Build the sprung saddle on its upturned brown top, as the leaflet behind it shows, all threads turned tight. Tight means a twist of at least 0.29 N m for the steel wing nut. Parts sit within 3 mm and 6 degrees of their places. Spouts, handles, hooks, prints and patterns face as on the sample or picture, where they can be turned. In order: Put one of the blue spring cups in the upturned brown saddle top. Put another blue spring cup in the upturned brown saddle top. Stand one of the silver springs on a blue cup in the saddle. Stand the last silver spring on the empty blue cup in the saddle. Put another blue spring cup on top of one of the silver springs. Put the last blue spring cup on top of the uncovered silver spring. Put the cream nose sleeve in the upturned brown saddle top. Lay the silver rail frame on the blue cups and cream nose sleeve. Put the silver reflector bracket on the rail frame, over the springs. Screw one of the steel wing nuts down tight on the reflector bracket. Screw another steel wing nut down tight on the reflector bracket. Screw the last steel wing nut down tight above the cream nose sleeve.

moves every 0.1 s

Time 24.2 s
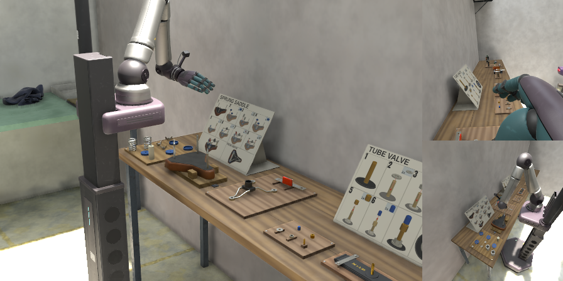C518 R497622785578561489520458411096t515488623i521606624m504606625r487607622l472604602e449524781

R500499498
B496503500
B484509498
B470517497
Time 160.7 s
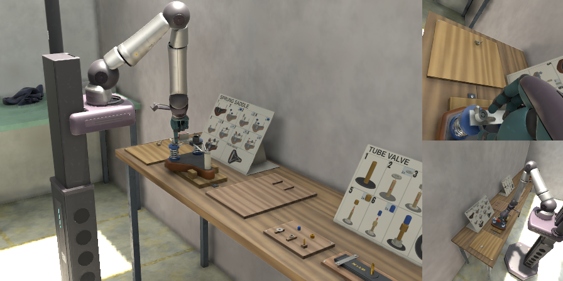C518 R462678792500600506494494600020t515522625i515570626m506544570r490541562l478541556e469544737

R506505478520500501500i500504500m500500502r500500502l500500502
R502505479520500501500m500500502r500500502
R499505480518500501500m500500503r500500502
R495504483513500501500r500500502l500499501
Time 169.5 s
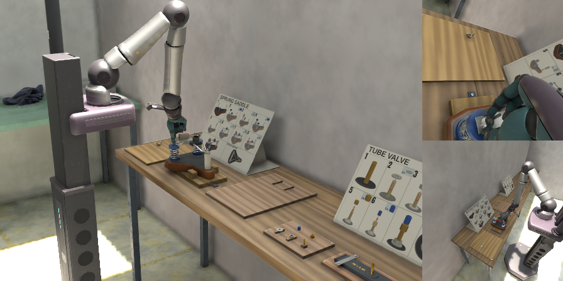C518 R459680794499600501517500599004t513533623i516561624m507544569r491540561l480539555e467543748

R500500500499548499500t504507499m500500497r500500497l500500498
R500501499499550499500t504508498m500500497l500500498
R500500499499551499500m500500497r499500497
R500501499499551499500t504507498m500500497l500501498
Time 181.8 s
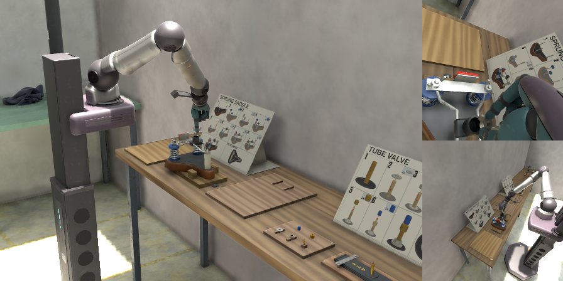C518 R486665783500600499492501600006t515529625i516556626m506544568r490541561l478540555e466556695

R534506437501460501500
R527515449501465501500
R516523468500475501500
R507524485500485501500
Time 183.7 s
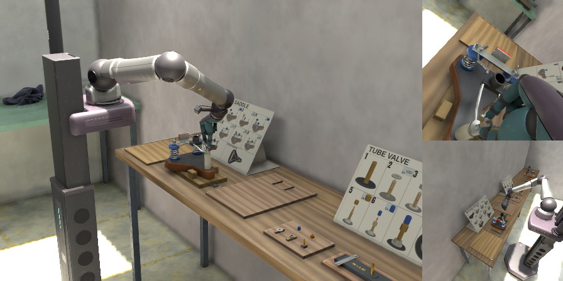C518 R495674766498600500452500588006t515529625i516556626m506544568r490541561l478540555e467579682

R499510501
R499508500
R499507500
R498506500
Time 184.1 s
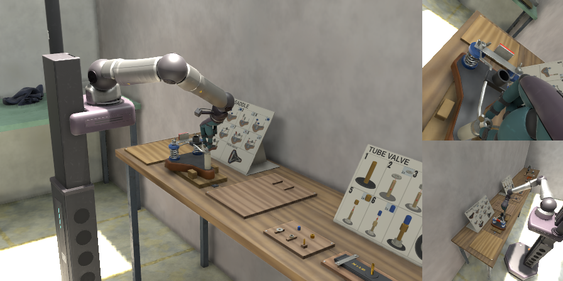C518 R495677767498600499452500588006t515529625i516556626m506544568r490541561l478540555e468581683

R498507500
R498506500t501507498i501495498
R499506500
hold
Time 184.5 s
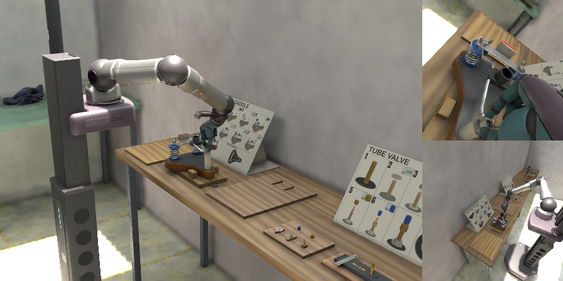C518 R495680767498600499452500588006t515529625i516557626m506544568r490541561l478540555e468583683

hold
hold
R498499501501500499500t500505499i500496499
R499498501501500498500t500502500i500499500
R503496501t500499500i500501500
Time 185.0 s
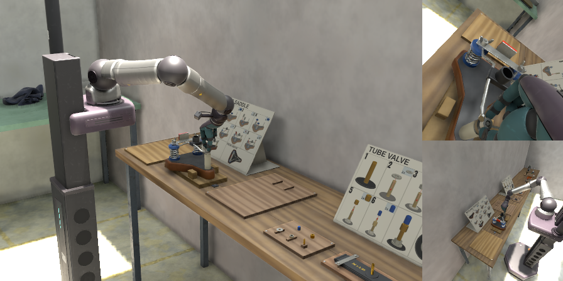C518 R495680767499600500452500588007t515528625i516557626m506544568r490541561l478540555e468583683

R509495500501500499500t500497500i500503500
R514497495506500502500t500495500i500505500
R516500490512500506500t500487500i499519499m500500502r500500502l500500502
R515503485517500509500t500492500i499517499m500499504
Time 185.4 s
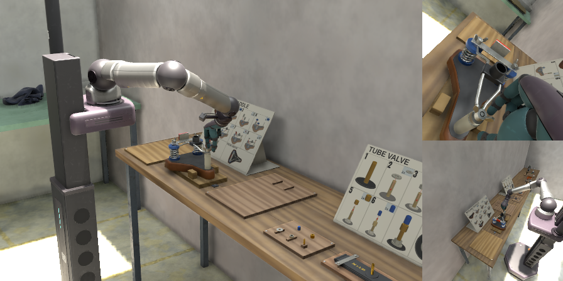C518 R500679765495600508453491588022t516520625i516569626m506544569r490541562l478540556e467587681

R513504483518500510500t499496499i499511499
R510505483518500509500i500502500m500499503r500500502l500500502e490546488
R507505483516500508500t500501500m500501503e489540490
R503504483i500498500m500501502r500500502
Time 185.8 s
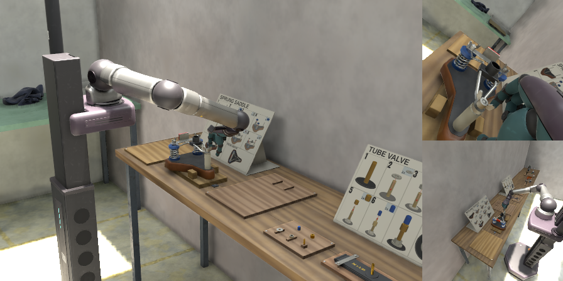C518 R503680760485595528455468583027t515519624i515577626m506543574r490541564l478540558e464602676

R499503484505500503500i500496499l501500501
R494502487r500499501
R490501490i500496500r500499501
R487499493r500499501l500499501
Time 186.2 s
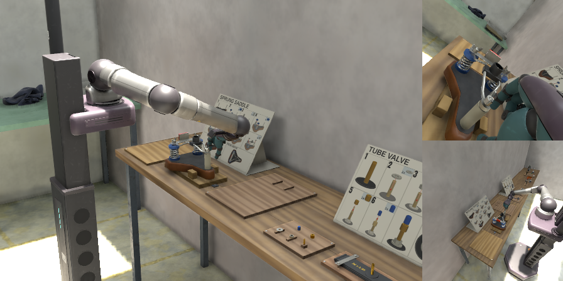C518 R502681756483594530455465582025t515519625i514575625m506544574r490540565l479540559e461605674

R485499496i501497500
R484499500
R484500504i501498500
R486500507
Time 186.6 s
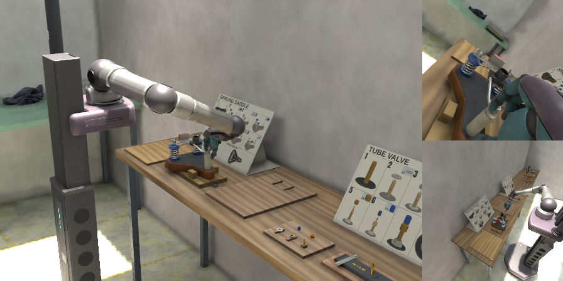C518 R497681756483594530455465583023t515519625i516571625m506544574r490540566l479539560e459604671

R488500509i500501500
R491499511i500502500
R493499512i500503500
R497499513i500504501
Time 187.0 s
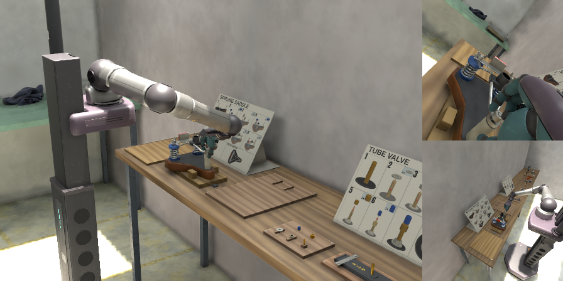C518 R494681759483594530455465583023t515519625i516571625m506544574r490540566l479539560e459603671

R501500513i499505501
R505500511
R508500509i499503500
R511499507
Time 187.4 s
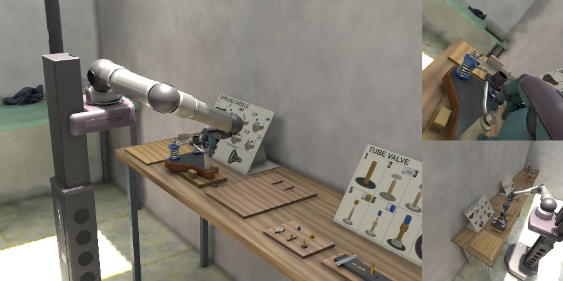C518 R496681763483594530455465582025t515519625i515574626m506544574r490540566l479539560e461604674

R512499504
R513499500
R513500497
R512500494
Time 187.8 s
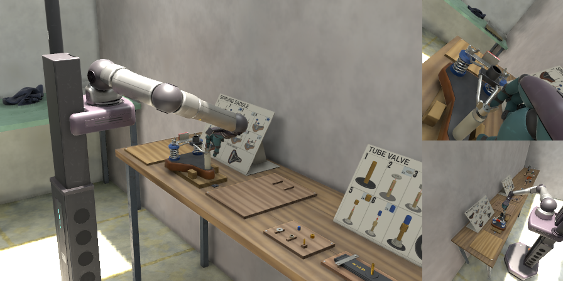C518 R500681763483594530455465582026t515519625i515576626m506544574r490540566l479539560e463605676

R510500492i499499499
R507499490
R504499488i499497499e497503497
R500499487
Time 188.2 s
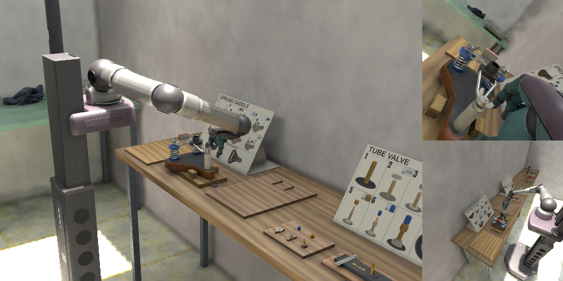C518 R503681760483594530455465582026t515519625i514577625m506544574r490540566l479539560e464605677

R496500488i500496500
R492499489i501496500
R489499491i501496500
R487499494i501496500
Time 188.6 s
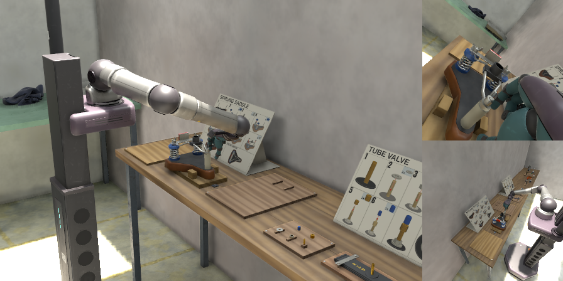C518 R502681756483594530455465583025t515519625i514575625m506544574r490540566l479539560e461605674

R485500497i501496500
R484500500
R484500503i501498500
R486499506
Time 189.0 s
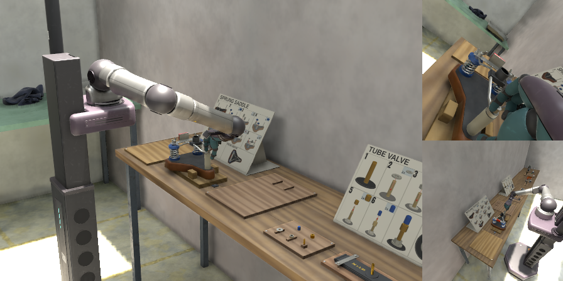C518 R497682756483594530455466583023t515519625i515571625m506544574r490540566l479539560e459604672

R488499509
R491499512i500502501
R493500513i500503501
R497500513i500504501
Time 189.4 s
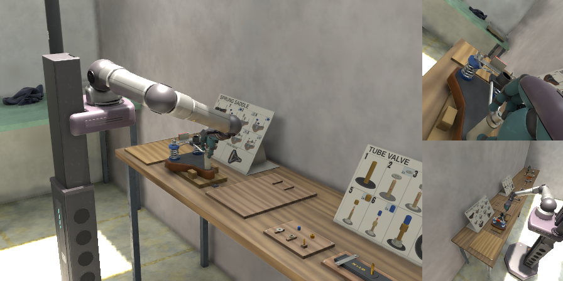C518 R494681759483594530455465583023t515519625i516571626m506544574r490540566l479539560e459604671

R501500513i500504500
R505499511
R508499509i499503500
R511499506i499503500
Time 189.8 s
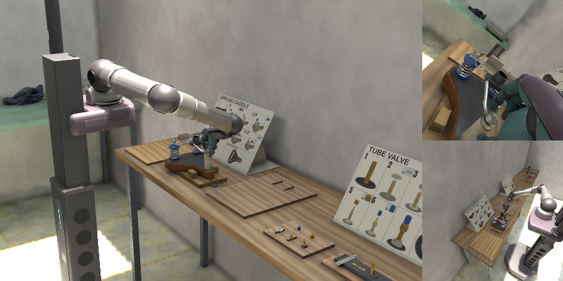C518 R496682763483594530455465582024t515519625i516573626m506544574r490540566l479539560e461604674

R512500504i499504500
R513500500i499503500
R513500498
R512499494i499500500
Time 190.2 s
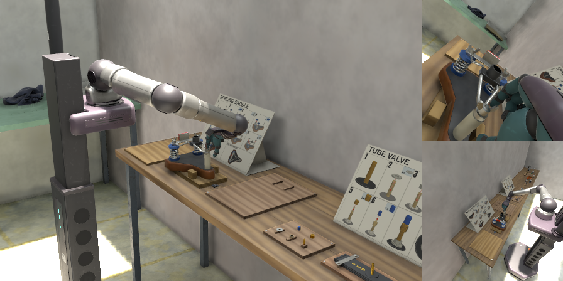C518 R501682763483594530455465582026t515519625i515577626m506544574r490540566l479539560e463605676

R510499491i499499500
R507499489i499498500
R504500488i500497500
R500500488i500496499
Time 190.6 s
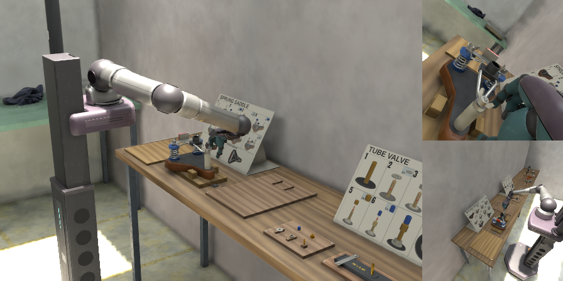C518 R503682760483594530455465582027t515519625i514578626m506544574r490540566l479539560e464605677

R496500488i501495499e493502493
R493499489i501495499
R489499491i501495500
R487499494
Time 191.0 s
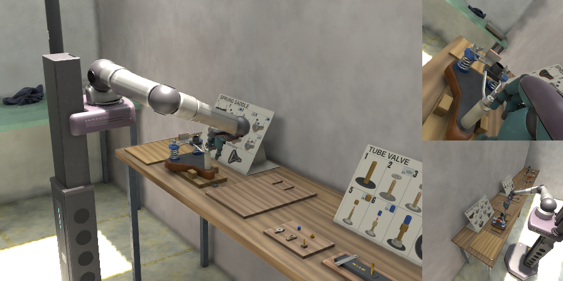C518 R502682756483594530455465583025t515519625i515574625m506544574r490540566l479539560e461605674

R485499497
R484499500
R484499504
R486500506i500501500
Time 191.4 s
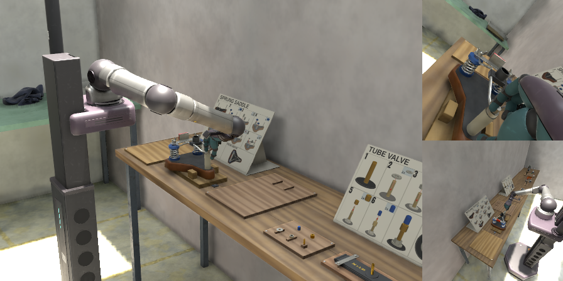C518 R497682756483594530455466583023t515519625i515571625m506544574r490540566l479539560e459604672

R488500509i500502500
R491500511i500503500
R493499513499500499500
R497498514495500497500i500504501
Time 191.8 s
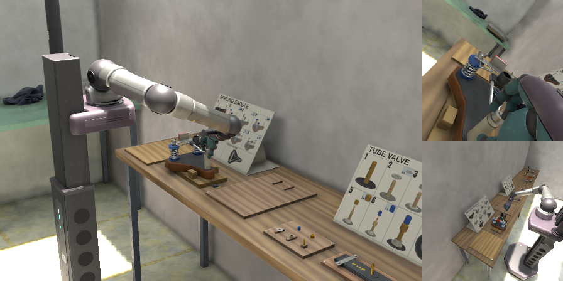C518 R494682759484594530455466583023t515519625i516571625m506544574r490540566l479539560e459604671

R500496514490500494500i499505501
R504495513485500492500
R507493512483500490500i499503500
R509494510482500490500
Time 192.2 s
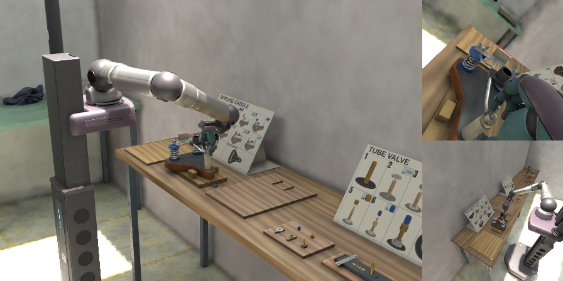C518 R496681763492599513453485587025t515519625i515574626m506544574r490540566l479539560e463595676

R509494507483498490500e517463524
R503497506488485492500i499502500e519481526
R495500504494472496500
R493502503498474499500
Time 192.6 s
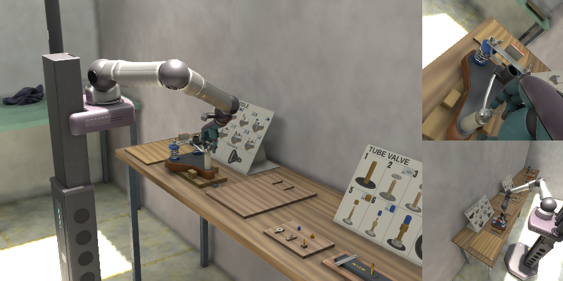C518 R497680764500600500436500577026t515519625i514576626m506544574r490540566l479539560e469586684

R494501501500484500500i501498500
hold
hold
Ri500499500
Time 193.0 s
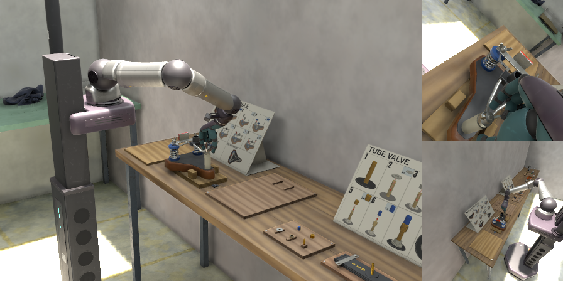C518 R497680764500600500430500571025t515519625i515575626m506544574r490540566l479539560e471587686

hold
R499500501500502500500t500513500i500488500
R498500501500506500500i500488500
R497500501500511500500t500503499i500497499
R497500501500514500500t500506498i500494498m500500499r500500499l500500499
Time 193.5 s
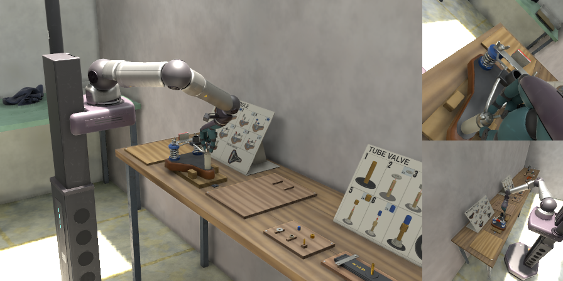C518 R496680765499600500434500575011t515530625i515566626m506544574r490540566l479539560e471587685

R497500502500518500500t500508497i501490497m500500497r500500497l501500497
R498501502500522500500
R498500502500528499500m500500497r500500497l501501497
R498500501500534499500t501504499m500500497r500500497l501500497
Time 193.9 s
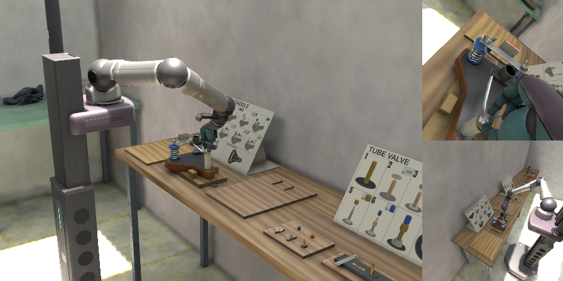C518 R496681766499600500454500589004t515534623i516562624m506544571r490540563l479539557e467584682

R497500501500540499500t501502500i500497500m500500497r500500497l500500498
R498500501500545500500t501500500i500501500m500500497r500500497l500500498
R498500501500549500500m500500497r499501499l500501499
R498500501500551500500t502502500i500499500
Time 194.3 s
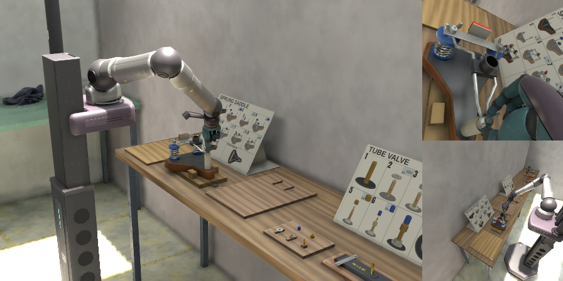C518 R496681766499600499502501600006t514532623i516562624m506544567r490540559l479540554e463573680

R497500501500552500500t502503500r500502499
R498500501501552500500t502504499i500497499l500501499
R498500501500553499500t502505499i500496499m500501498r500501498
R499499501500553499500t503506499l500501498
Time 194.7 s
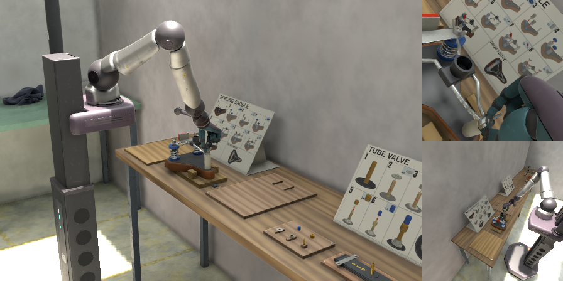C518 R495681766499600501559500581005t514533623i516561624m507544565r490542558l479541553e467554699

R499499500499553499500t503507498m500501498r499501498e513473581
R499499500499552499500t504509498i501494499
R499500500498552500500m500500499
R499500500498552500500r500501499l500500499e506496562
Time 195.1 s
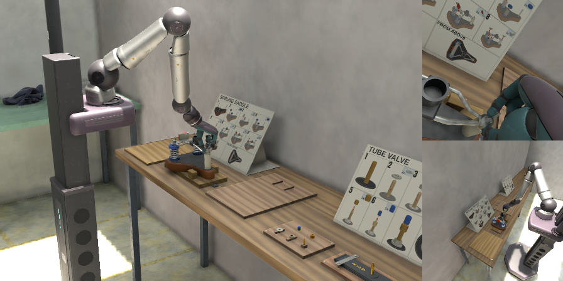C518 R496681766500600501595500532005t514533623i516561625m507545563r490542557l478541552e470547724

R499500501498552500500
R498500501499552500500
R498500500499552500500e502505540
R499500500499553500500t505508499
